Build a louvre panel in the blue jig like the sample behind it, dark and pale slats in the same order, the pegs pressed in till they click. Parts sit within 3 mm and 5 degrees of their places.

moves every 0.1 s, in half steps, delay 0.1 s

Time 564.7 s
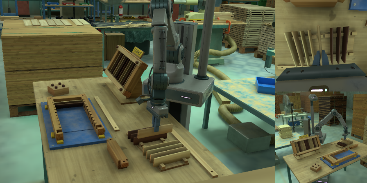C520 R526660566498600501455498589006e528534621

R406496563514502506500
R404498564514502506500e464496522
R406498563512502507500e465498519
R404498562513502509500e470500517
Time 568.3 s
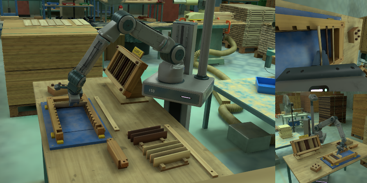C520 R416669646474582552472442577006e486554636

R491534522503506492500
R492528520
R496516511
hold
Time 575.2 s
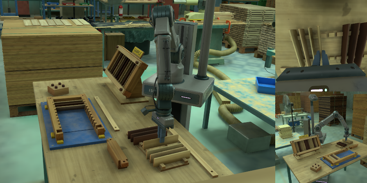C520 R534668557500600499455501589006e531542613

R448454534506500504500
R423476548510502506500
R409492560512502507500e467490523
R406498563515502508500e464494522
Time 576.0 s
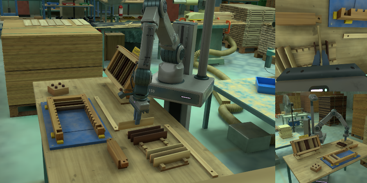C520 R503658576491599513457484589006e521534625

R406498563514502506500
R404496564515502508500
R405496562513502509500
R405498562513502509500e466510512
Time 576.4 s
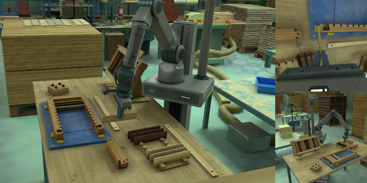C520 R483657590487596523460473588006e515535628

R404498562512502507500
R404498562514502506500
R405496562515502508500
R408496562513502509500
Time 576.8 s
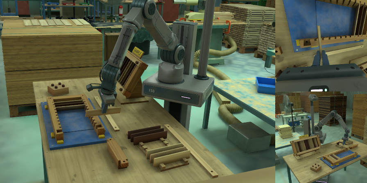C520 R463657603482593533463463585006e508537630

R405496562513502509500
R406496563512502507500
R405498562514502506500
R405496562513502509500
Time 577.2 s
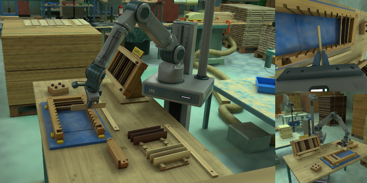C520 R443656616477588542467453582006e501541631

R413504560512502507500e461530510
R430516558510502506500
R450528549506502504500
R471534536504500503500
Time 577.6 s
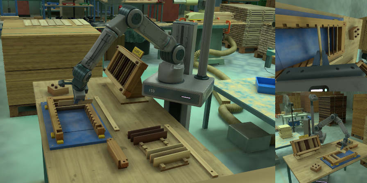C520 R425657629474583550471444578006e493548633

R485526523
R494512510
hold
R502500499
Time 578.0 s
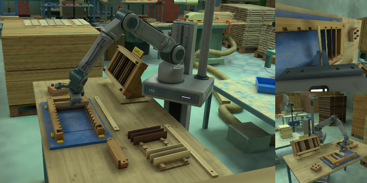C520 R420663634474582551472442577006e490552633

hold
hold
hold
R502500499
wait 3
R498502501
R496506502498500501500
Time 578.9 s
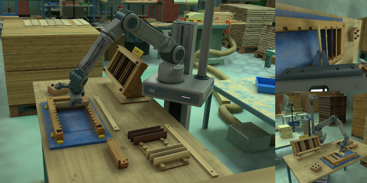C520 R421663634473582551471443577006e490552633

R494512505
R495516509
R499514512
R503512510
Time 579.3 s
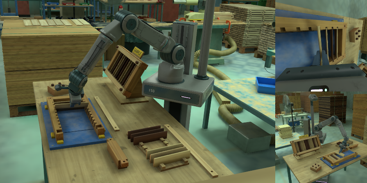C520 R420665635473582551472443577006e489553633

R499514512
R495520513501502497500
R494528519504504494500
R491532522503506492500
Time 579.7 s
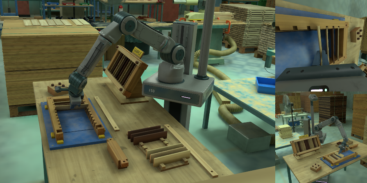C520 R419669638474582551472443577006e487555633

R491534522502506495500
R494528519502504495500
R496516511
R499504503500500500500
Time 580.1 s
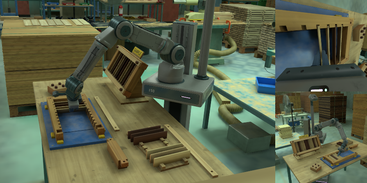C520 R417675642480582554472443577006e483561634

R500500500
hold
hold
hold
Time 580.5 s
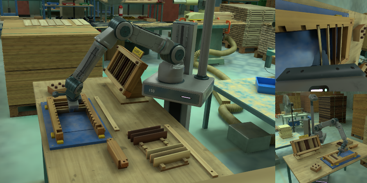C520 R417675642480582554472443577006e482562634

R500500500500500500514
hold
hold
hold
R502492495
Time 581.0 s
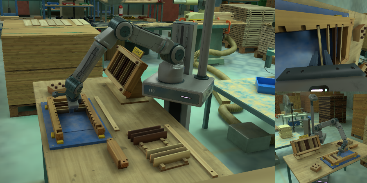C520 R417675642480582554472443577020e482562634

R506476484
R515458471
R525444459498500501500
R544448454495498498500
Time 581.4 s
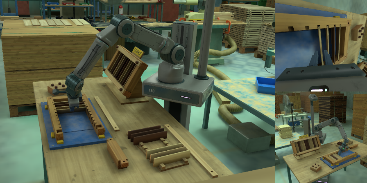C520 R419669638480582553472443577020e484559634

R568462452489498496500e536446505
R588478453486498494500
R599490452483498493500
R603498452483496493500
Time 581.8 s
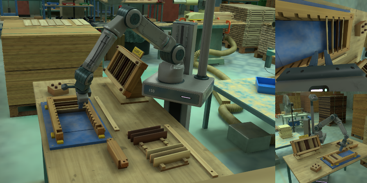C520 R434662628481587546469450581020e492548634

R604500454483496493500
R605498456482496491500
R603498456482498491500
R602498455482498491500
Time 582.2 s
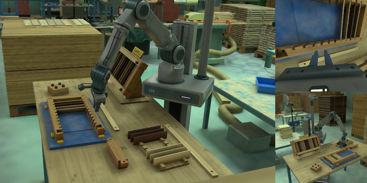C520 R457662618485593534464463585020e501538634

R602498455483496493500e531470509
R605498456483496493500
R605498456482498491500
R604498454482498491500
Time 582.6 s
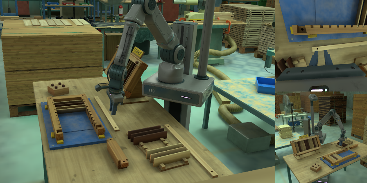C520 R479662609489597522460476588020e509532636

R602496455482496491500
R603496456482496491500
R605498456484496490500
R595506458485498492500
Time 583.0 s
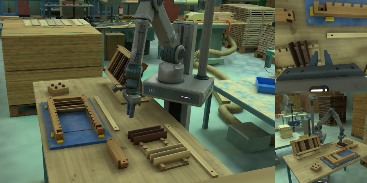C520 R501661599495599509457490590020e517528636

R580520463488498493500
R558532477490498494500
R531542487494498496500
R511536495
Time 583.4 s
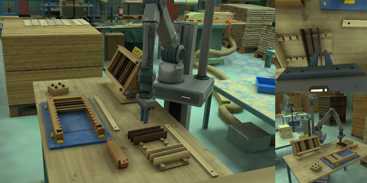C520 R516666592500600501455499589020e521528631

R504518498
hold
hold
hold
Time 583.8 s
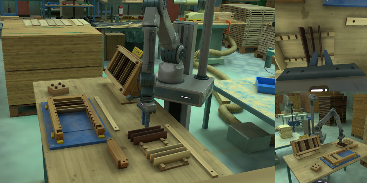C520 R517670592500600500455500589020e521531628

R497516499
R497532499497500499500
R498538501
R500534500
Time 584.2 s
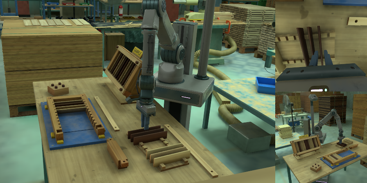C520 R516674592500600499455501589020e520533626

R500520500
R500508500
hold
hold
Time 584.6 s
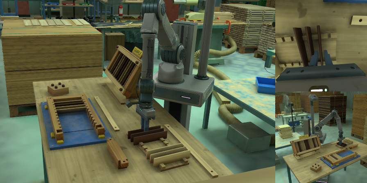C520 R516678592500600499454501589020e520537622

R500500500500500500480
hold
hold
hold
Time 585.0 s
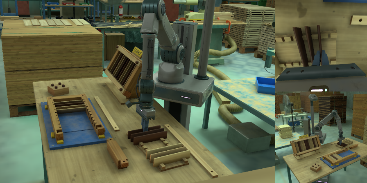C520 R516678592500600499454501589006e520537622

R500496500
R500480500
R500460500
R498444501e499462545
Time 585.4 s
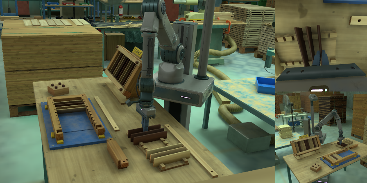C520 R516675592500600499454501589006e520536624

R496436502e500460551
R478436506504500503500e500462551
R458442514509502505500
R431464522512502507500
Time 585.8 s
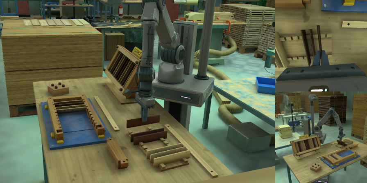C520 R513662593499600500454499589006e521527633

R408484529515502508500
R394494534518502509500
R391496533519504511500
R394498534519504511500
